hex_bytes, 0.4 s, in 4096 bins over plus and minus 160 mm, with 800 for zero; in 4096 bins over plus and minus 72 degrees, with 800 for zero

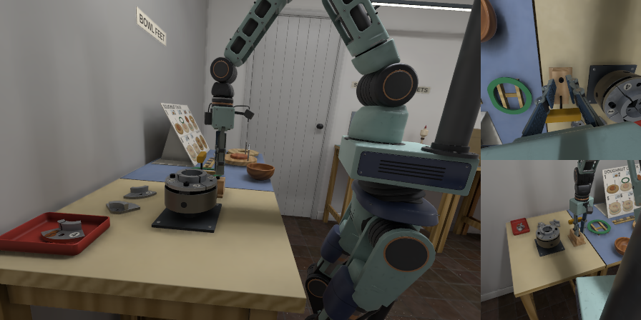R -53 177 658, 1 100 -1, 21 -1 -98, 27. Base. Camera 268, 2 22 97, 100 -8 0

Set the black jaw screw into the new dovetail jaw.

80B80689B800800800CE3800800800
